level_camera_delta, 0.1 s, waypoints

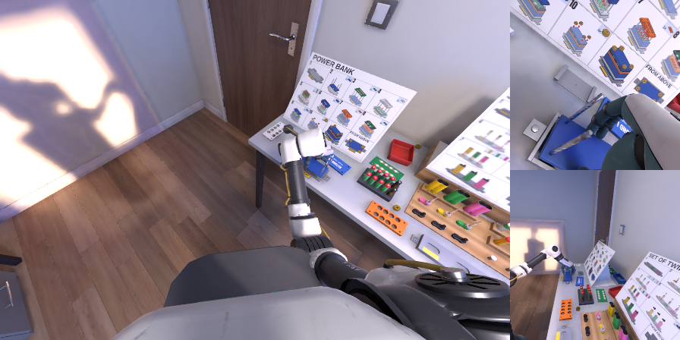R 229 597 453, 0 100 0, 70 1 71, 41, tips 14 17 124, 23 71 125, 7 74 125, -10 43 56, -22 42 52. Base. Head -6 54. Camera 637, 0 83 56, 100 0 0

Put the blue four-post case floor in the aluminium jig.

R499502501500503498486t504527493i499489497m499487496r500500500l500500500 B500500501
